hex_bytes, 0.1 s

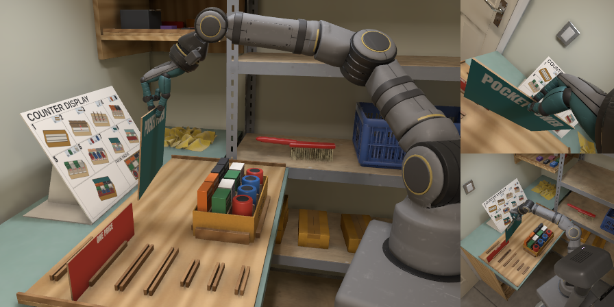R -160 181 812, -10 99 -5, -97 -8 22, 0, tips 12 32 105, 14 43 105, 5 37 56. Base. Camera 461, 0 32 95, 100 -1 0

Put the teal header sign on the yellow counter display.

6DE7587BF810823805FFF800800800800800800800800800800800800
